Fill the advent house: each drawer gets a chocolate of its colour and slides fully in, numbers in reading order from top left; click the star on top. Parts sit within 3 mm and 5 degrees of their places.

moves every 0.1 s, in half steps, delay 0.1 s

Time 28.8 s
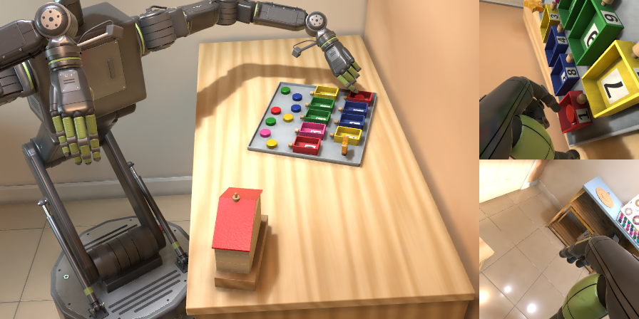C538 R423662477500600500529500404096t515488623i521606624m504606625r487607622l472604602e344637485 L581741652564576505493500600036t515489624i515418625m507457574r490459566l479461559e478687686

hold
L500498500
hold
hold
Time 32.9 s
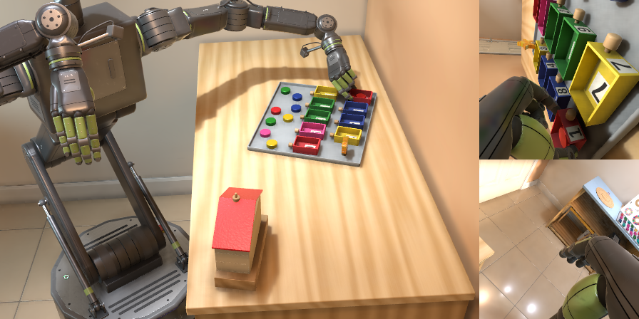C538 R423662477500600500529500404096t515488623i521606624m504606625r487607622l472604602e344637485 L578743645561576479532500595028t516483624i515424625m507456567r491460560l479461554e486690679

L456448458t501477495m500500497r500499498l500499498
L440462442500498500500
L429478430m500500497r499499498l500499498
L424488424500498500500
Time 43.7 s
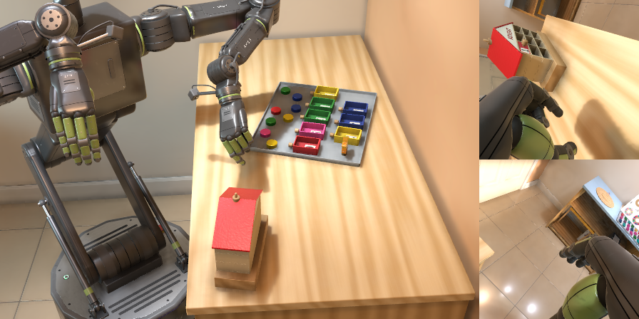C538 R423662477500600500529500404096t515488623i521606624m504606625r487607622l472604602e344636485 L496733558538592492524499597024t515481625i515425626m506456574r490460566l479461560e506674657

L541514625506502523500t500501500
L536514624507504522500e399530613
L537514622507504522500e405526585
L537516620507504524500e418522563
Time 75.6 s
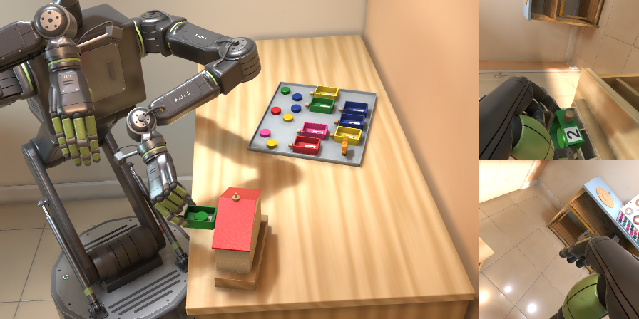C538 R423662477500600500529500404096t515488623i521606624m504606625r487607622l472604602e344637485 L462724489564575487518501598028t515483624i514424625m506455563r490457556l478458551e494670567

hold
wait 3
L502498504
hold
hold
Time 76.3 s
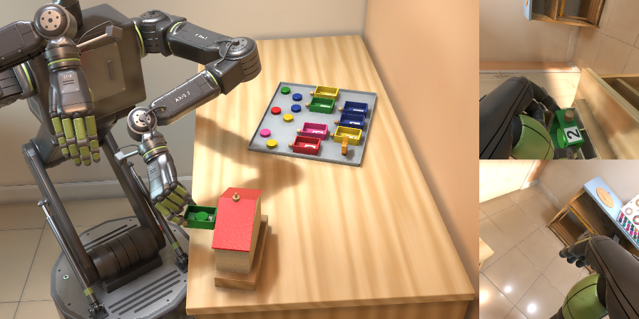C538 R423662476500600500529500404096t515488623i521606624m504606625r487607622l472604602e344637485 L462724489564575487518501598028t515483624i514424625m506455563r490457556l478458551e494670567

hold
L504500501503500499500
L511502498506500499500
L516500499
L517498500
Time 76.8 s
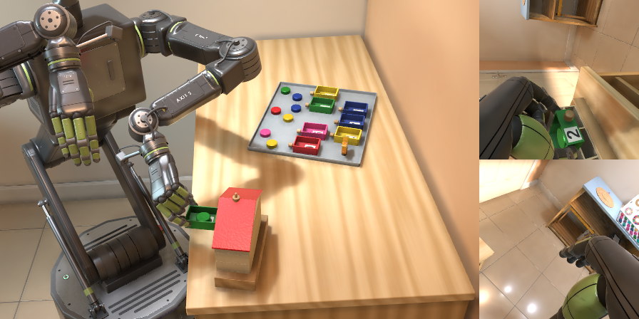C538 R423662476500600500529500404096t515488623i521606624m504606625r487607622l472604602e344637485 L464725489565576489519499598028t515483624i514424625m506455563r490457556l478458551e495670567

L516498501
L514498500
hold
hold
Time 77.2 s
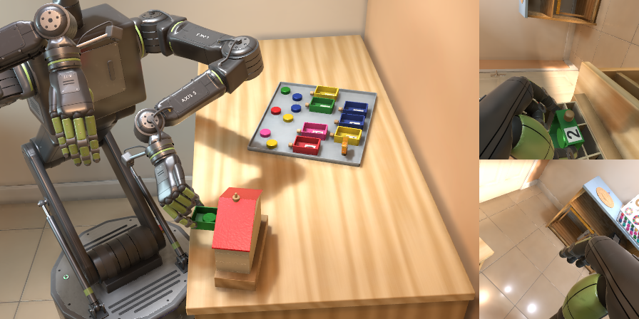C538 R423662476500600500529500404096t515488623i521606624m504606625r487607622l472604602e344637485 L467725488565575489518499598028t515483624i514424625m506455563r490457556l478458551e496670569

hold
L518498498
L537498496
L539498495
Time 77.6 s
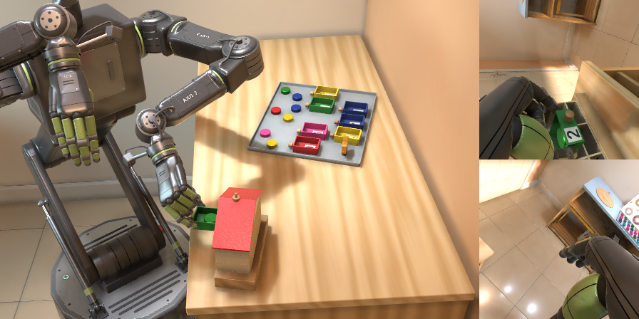C538 R423662476500600500529500404096t515488623i521606624m504606625r487607622l472604602e344637485 L470725487565575489518499598028t515483624i514424625m506455563r490457556l478458551e497670570

L528498498t501482497i502518497
L514498500t501494499i501506499
Lt500501500i500499500
Lt500503500i500497500
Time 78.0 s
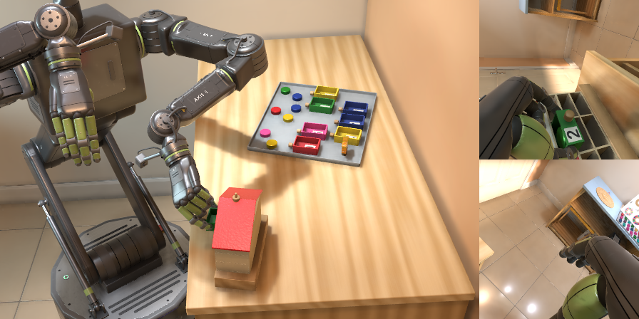C538 R423662477500600500529500404096t515488623i521606624m504606625r487607622l472604602e344637485 L475725487565576489518499598030t515484624i514423625m506455563r490457556l478458551e499671572

Lt500505500i500496500
Li500496500m500501505r500500503l501502502
Lm500500506r500501504l500501503
Lt501500500m500500506r500502507l501502506
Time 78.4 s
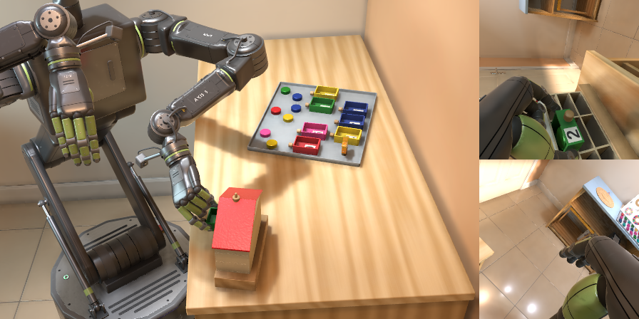C538 R423662476500600500529500404096t515488623i521606624m504606625r487607622l472604602e344637485 L475725487565575489518499598036t515489624i514418625m506456566r490458558l478459552e499671572

L496498502m500500506
L484500506t500499500i501500500r500499503l500500503
L471500514499500497500r500500502l500500502
L464502528499500494500m500500501r500500502e492496490
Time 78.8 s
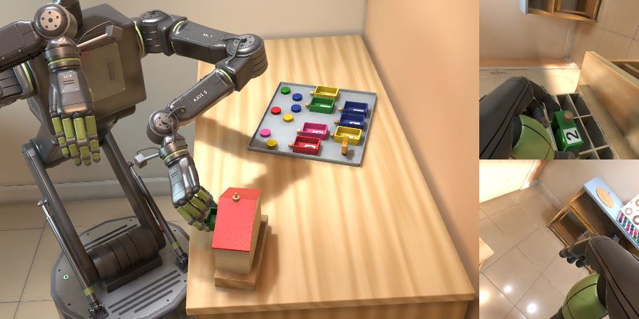C538 R423662476500600500529500404096t515488623i521606624m504606625r487607622l472604602e344637485 L473725487565575489518499598036t515489624i515418625m506456573r490459564l478460558e498671571

L463504540498500492500e492496490
L480502537r500501501l501500501
L501502527499500497500
L520500514
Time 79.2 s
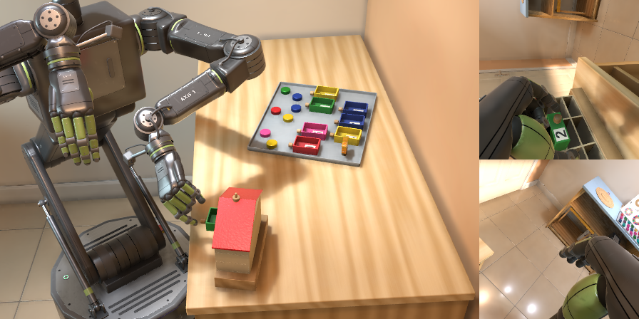C538 R423662476500600500529500404096t515488623i521606624m504606625r487607622l472604602e343636485 L467726494568572488519499598036t515488624i515418625m506456574r490460566l479461559e498671571

L525498503
L531498497
L534498497
L528498498
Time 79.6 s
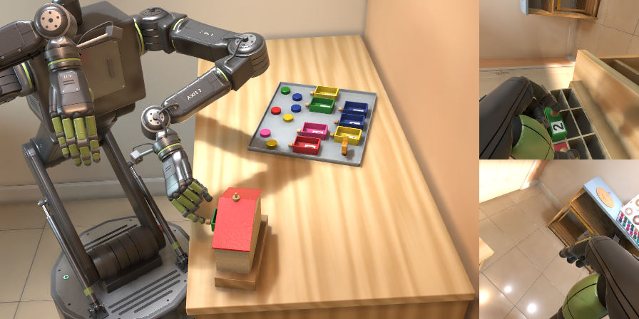C538 R423662476500600500529500404096t515488623i521606624m504606625r487607622l472604602e344636485 L473726494568572488519499598036t515488624i515418625m506456574r490460566l479461560e500671574

L518498498
hold
L499496502
L488496504i499500500
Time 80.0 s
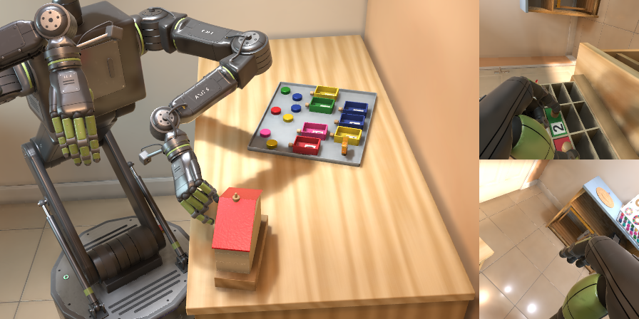C538 R423662477500600500529500404096t515488623i521606624m504606625r487607622l472604602e344636485 L476726494568572488519499598036t515488624i516418625m506456574r490460566l479461560e501671575

L477496506
L470496509
L471494507
L482496505
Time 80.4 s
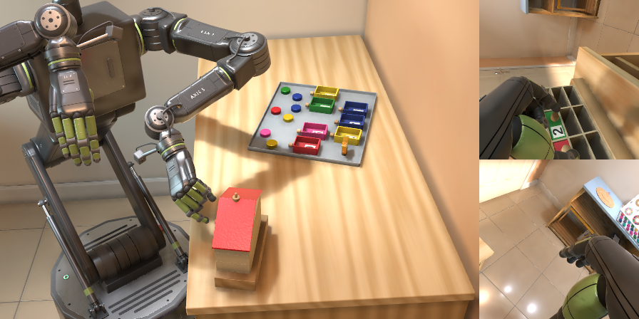C538 R423662476500600500529500404096t515488623i521606624m504606625r487607622l472604602e344636485 L471726495568572488519499598036t515488624i515418625m506456574r490460566l479461560e499671573

hold
hold
L501498503
L501498506t500495500i500505500
L506500523501500503500
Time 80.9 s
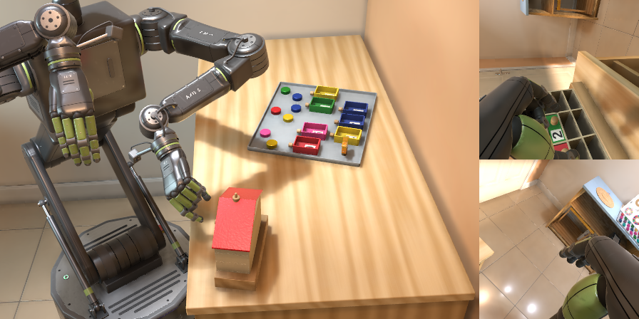C538 R423662476500600500529500404096t515488623i521606624m504606625r487607622l472604602e344636485 L470726495568572488519499598036t515488624i515418625m506456574r490460566l479461560e499671573

L515502549502498508500t500495500i500505500
L529506578503498514500t500498500
L539510599502498518500t500491499i501509499m500500499r500500498l500500499e552502598
L547512612502498518500t500498500i500504500m500500501r500499500l500501500
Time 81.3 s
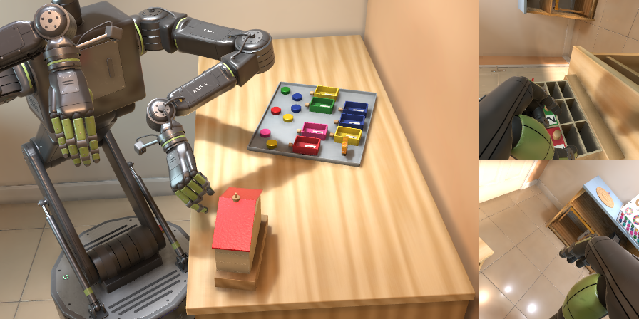C538 R423662476500600501529501404096t515488623i521606624m504606625r487607622l472604602e343635485 L474727507563577489518499598027t515483624i515424625m506456574r490460566l479461560e508672587

L550510614504498519500t501490499i501510499m500500498r500499498l500500498
L554512617505498521500t500503501i500496501m500500501r500500501l500500501
L558512617503498521500
L559512623503498521500
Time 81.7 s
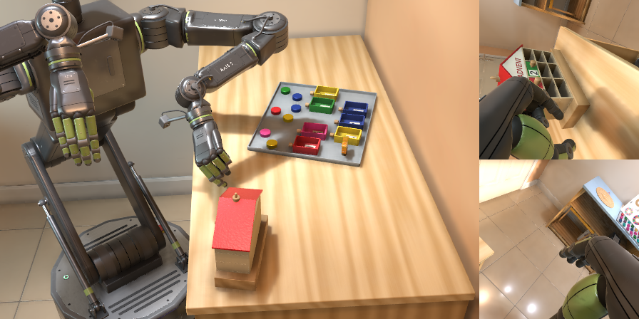C538 R423662477500600500529500404096t515488623i521606624m504606625r487607622l472604602e343635485 L485730532550586492517499599020t515478624i515428625m506456573r490460565l479461559e515673621

L560512628505498521500
L560512628505498521500
L560512628505498521500e419510675
L557512629504498522500e401514652
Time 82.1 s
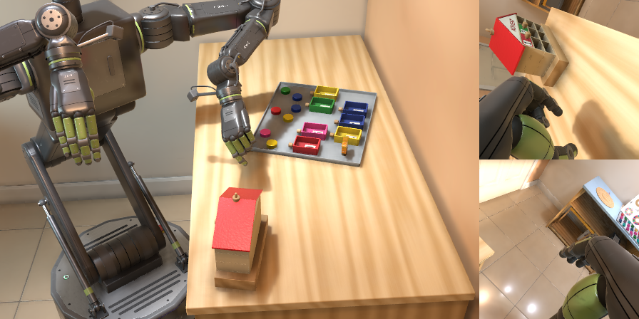C538 R423662477500600500529500404096t515488623i521606624m504606625r487607622l472604602e343635485 L497733559536593495516500599025t515481625i515425626m506456574r490460566l479461560e503674661

L553512628503498521500e394514631
L552510625504498519500e401510599
L552512623505498521500e414506572
L554514619504498522500e433504549
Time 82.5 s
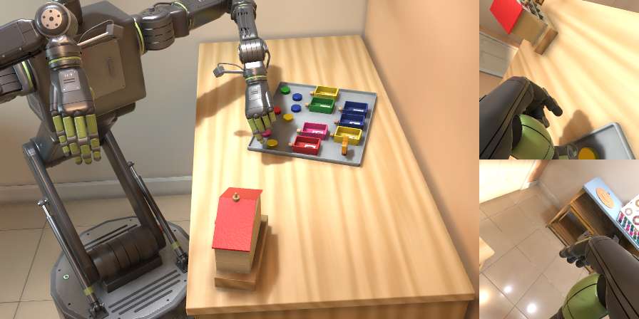C538 R423662477500600500529500404096t515488623i521606624m504606625r487607622l472604602e344636485 L509736587522598497514500599025t515481625i515425626m506456574r490460566l479461560e482676684

L556512613503500521500e449510533
L558510607503500521500e468514519
L558510600504500519500
L545510577504500515500
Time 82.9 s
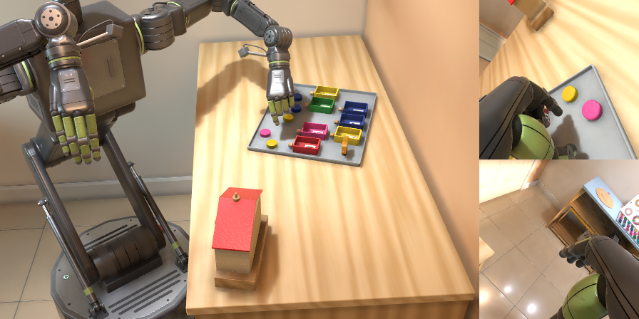C538 R423662477500600500529500404096t515488623i521606624m504606625r487607622l472604602e344636485 L521739611506600498512501599025t515481625i515425626m506456574r490460566l479461560e474678689

L531504550503500509500
L515500525
L503498507502500501500
hold
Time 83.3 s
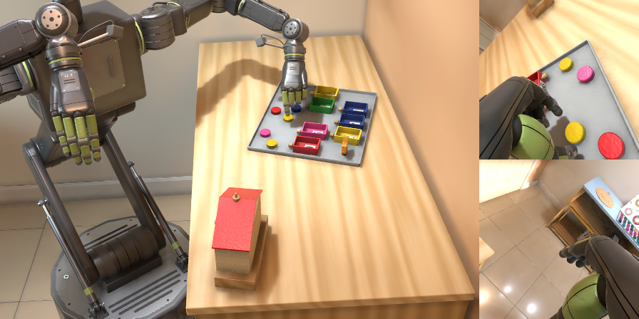C538 R423662477500600500529500404096t515488623i521606624m504606625r487607622l472604602e343636485 L527740621500600499512500599025t515481625i515425626m506456574r490460566l479461560e475679689

hold
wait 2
L499498497
L498498496
L498498496
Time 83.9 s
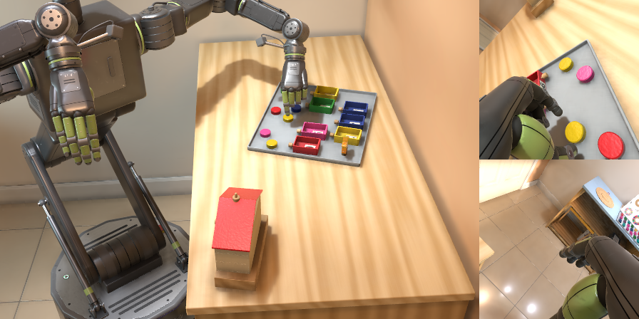C538 R423662477500600500529500404096t515488623i521606624m504606625r487607622l472604602e344636485 L527740620500600500512500599025t515481625i515425626m506456574r490460566l479461560e475678689

hold
hold
L498514499
L497530498t500493500i500506500
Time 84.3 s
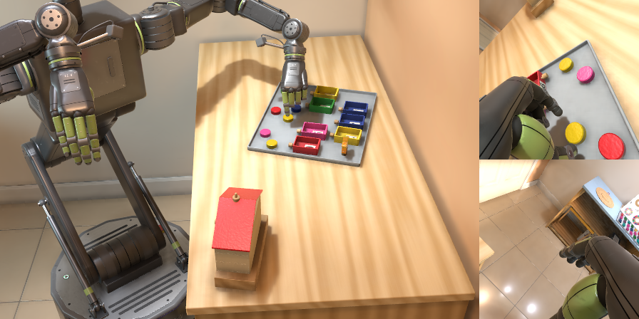C538 R423662477500600500529500404096t515488623i521606624m504606625r487607622l472604602e344636485 L526742620500600500512500599025t515481625i515425626m506456574r490460566l479461560e475678688

L497534498
L498530499t500494500i500507500
L500516500t500495500i500507500
L498504499t500496499i500505499l500500499
